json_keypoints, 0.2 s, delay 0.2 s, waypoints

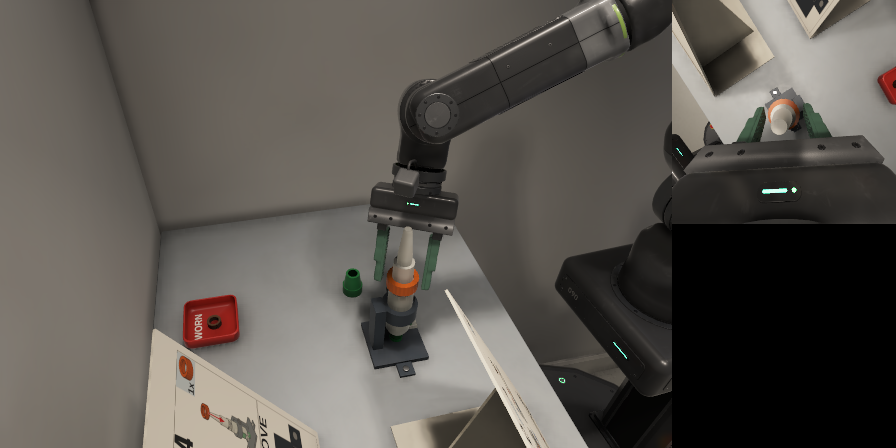R 538 -27 149, 21 36 -91, 86 -50 0, 54. Camera 752 417 652, -20 -74 -65, -97 26 0
{"arm": {"points": [512.4, -70.6, 258.2, 506.1, -8.3, 149.3, 570.2, -45.6, 149.6]}}

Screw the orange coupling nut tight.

{"arm": {"points": [531.9, -77.5, 257.8, 500.9, -22.9, 149.0, 574.6, -31.2, 149.2]}}
